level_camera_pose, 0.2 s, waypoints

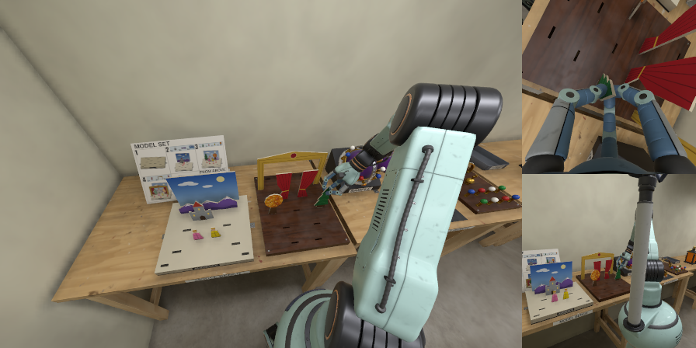R 286 578 485, -49 87 -5, -14 -2 99, 0, tips 0 -11 146, 6 4 145, -4 4 145. Base. Camera 700, 0 70 71, 100 0 0
R572644371451587495486498599000t500500500i500500500m500500500 B500500500

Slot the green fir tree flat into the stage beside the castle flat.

R571641371451587495486498599020t500522487i476485480m524485479
